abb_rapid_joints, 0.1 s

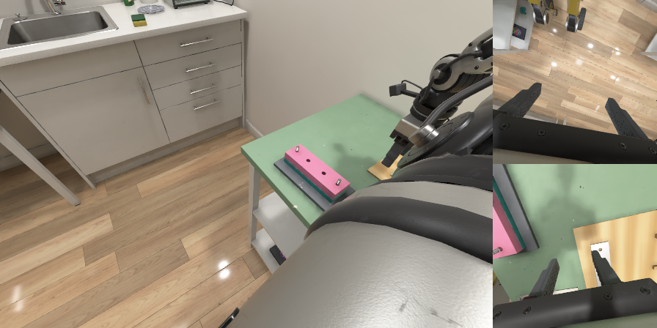R joints 16 131 -79 112 -50 32 -30, 128 -570 100, 1 0 -100, -12 -99 0, 56. L joints 139 49 -109 111 126 -97 59, 352 197 362, 0 0 -100, 0 100 0, 110. Torso joints 418. Base. Head -42 49. Camera 98 -52 489, 49 -44 -75, -67 -74 0
T_ROB_R: MoveAbsJ [16.0,130.8,-79.0,111.8,-50.1,31.7,-29.6], vmax, fine, tool0;
T_ROB_R: g_MoveTo 55.9;
T_ROB_L: MoveAbsJ [138.6,49.0,-108.9,111.5,125.6,-96.8,59.5], vmax, fine, tool0;
T_ROB_L: g_MoveTo 110.0;
Set_torso [418.3];
Set_base [0.0,0.0,0.0];
Set_head [-41.9,48.8];

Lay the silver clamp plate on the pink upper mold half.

T_ROB_R: MoveAbsJ [24.7,131.8,-91.5,107.6,-47.6,32.7,-40.9], vmax, fine, tool0;
T_ROB_L: MoveAbsJ [138.7,48.9,-108.9,111.5,125.6,-96.8,59.5], vmax, fine, tool0;
Set_base [-0.1,0.0,0.0];
